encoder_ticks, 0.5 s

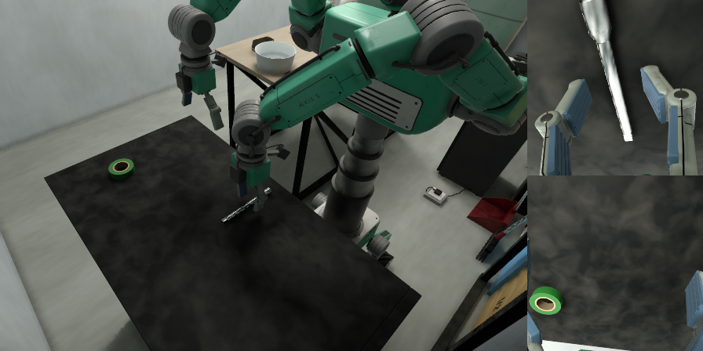R joints 154 -11 1 100 12 -54 -1, 501 -219 1042, 0 0 -100, 0 100 0, 116. L joints 130 -14 32 79 -21 -52 44, 523 -9 928, 0 0 -100, 1 100 0, 46. Torso joints 276. Base. Camera 863 370 1510, -50 -50 -70, -73 68 4
3799,1924,2060,3184,2180,1435,2035,116,3522,1886,2413,2952,1813,1456,2546,46,276,0,0,2048

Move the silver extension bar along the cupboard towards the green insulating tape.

3765,1910,2175,3166,2116,1474,2183,63,3609,2004,2398,3013,1803,1402,2473,86,275,0,0,2048
